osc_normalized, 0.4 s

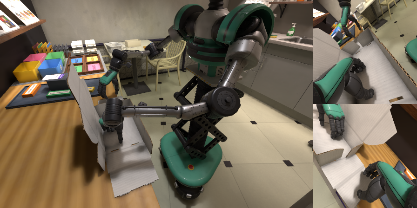R 551 -91 871, -2 0 -100, 89 45 -2, 50, tips 15 15 124, 21 79 125, 4 79 125, -13 79 122, -28 82 109. L 555 192 837, 1 0 -100, -18 98 0, 67, tips 16 -7 124, 20 -90 125, 4 -86 124, -13 -88 122, -27 -90 109. Base. Camera 543 658 1291, -27 -78 -57, -94 33 0

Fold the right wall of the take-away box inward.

[-0.375, -0.018, -0.025, 0.220, -0.275, 0.577, -0.20, -0.001, -0.026, 0.000, 0.000, 0.026, 0.000, 0.000, 0.027, 0.000, 0.000, 0.023, 0.000, 0.000, 0.019, 0.000, 0.000, 0.000, 0.000, 0.000, 0.000, 0.000, -0.63, -0.008, 0.005, 0.004, 0.006, 0.018, 0.002, -0.002, -0.015, 0.004, 0.000, 0.000, 0.000, 0.000, 0.000, 0.000, 0.000, 0.000, 0.000]
